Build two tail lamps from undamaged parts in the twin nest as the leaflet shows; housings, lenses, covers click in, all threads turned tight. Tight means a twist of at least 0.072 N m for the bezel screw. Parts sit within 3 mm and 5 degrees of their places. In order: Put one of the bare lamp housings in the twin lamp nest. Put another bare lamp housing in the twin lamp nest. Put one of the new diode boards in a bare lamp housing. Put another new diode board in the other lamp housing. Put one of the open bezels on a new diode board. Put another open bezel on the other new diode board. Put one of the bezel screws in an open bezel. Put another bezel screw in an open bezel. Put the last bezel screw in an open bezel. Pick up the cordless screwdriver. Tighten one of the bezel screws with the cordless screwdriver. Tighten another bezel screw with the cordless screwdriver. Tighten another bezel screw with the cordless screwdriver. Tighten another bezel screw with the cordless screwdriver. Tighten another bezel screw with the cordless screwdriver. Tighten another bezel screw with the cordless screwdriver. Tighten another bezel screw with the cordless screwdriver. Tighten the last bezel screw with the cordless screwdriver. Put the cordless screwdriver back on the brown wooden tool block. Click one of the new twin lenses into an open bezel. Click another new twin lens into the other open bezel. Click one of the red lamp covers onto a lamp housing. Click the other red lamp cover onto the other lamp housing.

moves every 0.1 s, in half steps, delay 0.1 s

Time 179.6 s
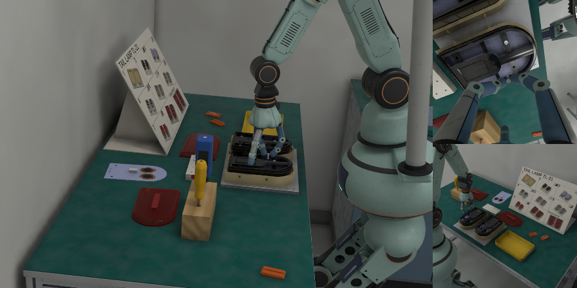C524 R550695671511599499556493417076t500495645i518510647m402556627e586558681

R519530496
R506522499500500500500
R500514500
hold
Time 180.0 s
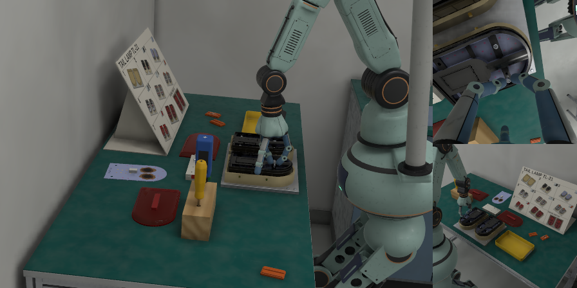C524 R553701670511599499556493417076t500495645i518510647m402556627e583560680

hold
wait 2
R501506503
R499510504
R501510503
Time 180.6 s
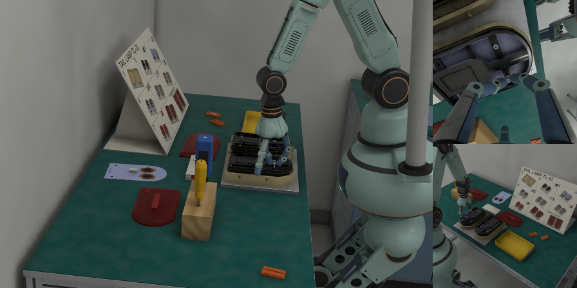C524 R553701671511599499556493417076t500495645i518510647m402556627e582560680

R501506498
R499506497
R499506497
R499504497
